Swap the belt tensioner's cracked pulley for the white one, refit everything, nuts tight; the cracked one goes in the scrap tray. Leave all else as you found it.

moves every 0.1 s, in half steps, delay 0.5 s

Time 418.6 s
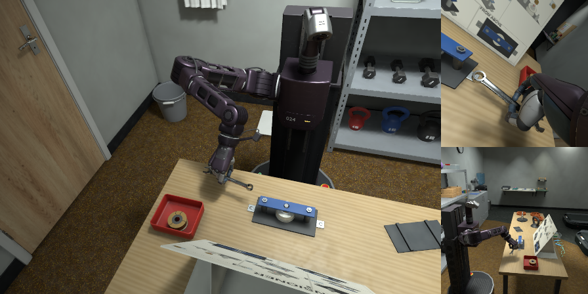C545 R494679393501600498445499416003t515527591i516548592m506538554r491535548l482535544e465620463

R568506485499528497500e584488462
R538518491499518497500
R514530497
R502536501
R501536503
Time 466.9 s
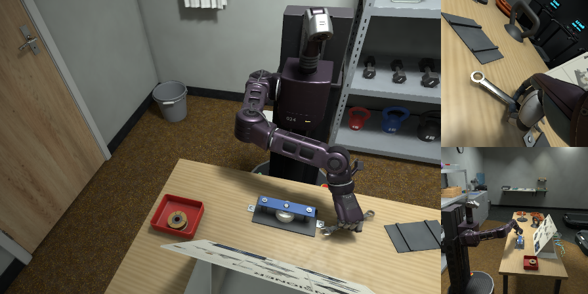C545 R572688357500600500530500405003t515527590i516548591m505538553r492534548l482534543e509645417

R429414527500514500500e458424549
R417428532500516500500e449434556
R409442534502516501500e445440563
R401452536501516503500e440452564
R398462536502516501500e435472561
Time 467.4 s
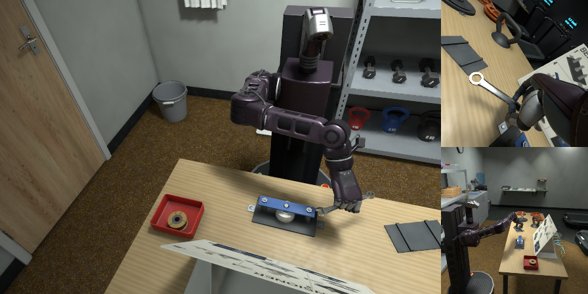C545 R563665360500600500522500402002t515527591i516547591m505538553r491536547l481535543e504629424

R397474538500516500500e435480564
R394482539500516500500e438484567
R394492539502516501500e438496563
R394502539502516501500i501497499e438510558
R395512537502516501500e438520558
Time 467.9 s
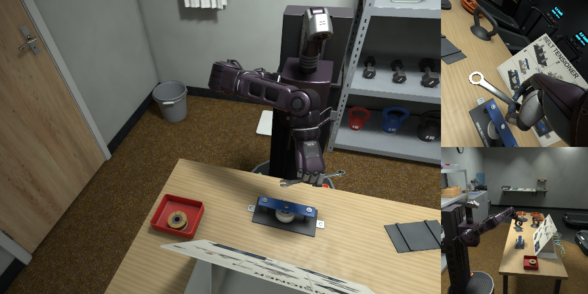C545 R539650369500600500508500400003t515527591i516547591m505538553r491536547l481535543e489615440

R397520538502516501500e441526558
R400528537501514503500e444530557
R401538536501514503500
R406550534500516500500
R412562533500516500500
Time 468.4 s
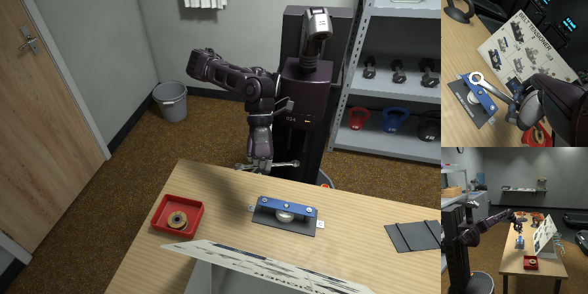C545 R510649379501600500493500400003t515527591i516547591m505538553r491536547l481535543e472616457

R422572527502514501500
R432584524502514501500
R448594520499512502500
R463600515499510502500
R478592510502508501500
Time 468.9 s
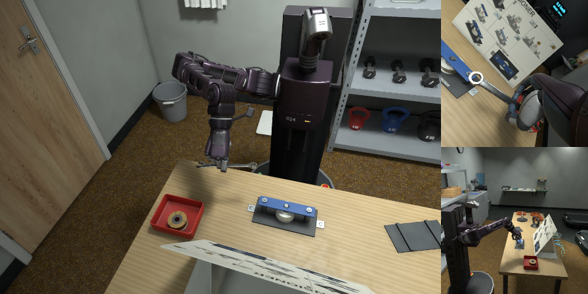C545 R484661389501600500479500402003t515527591i516548591m505538553r491536547l481535543e458627472

R490576505500506500500
R499554502t501507496i500496499
R502536501
R502516501
hold
